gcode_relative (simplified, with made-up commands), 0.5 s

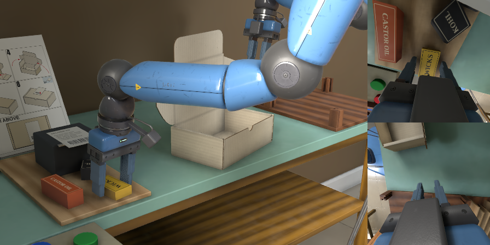R 600 -265 171, -2 26 -97, 100 5 0, 30. L 532 360 29, 14 0 -99, -5 -100 0, 61. Base. Camera -181 964 466, 62 -72 -32, -76 -65 0

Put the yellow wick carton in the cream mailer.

T2 G91 G1 X0.7 Y-0.1 Z0.8 A0.0 B0.0 C0.0 S54.1
